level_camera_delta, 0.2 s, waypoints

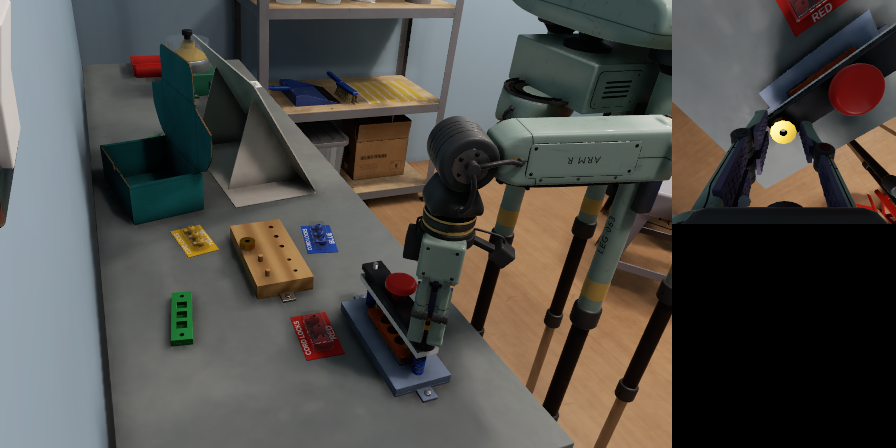R 160 498 594, 0 100 0, 25 0 97, 36. Base. Camera 611, 4 51 86, 100 -7 0

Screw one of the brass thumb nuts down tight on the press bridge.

R500501499500501500464 B500500500
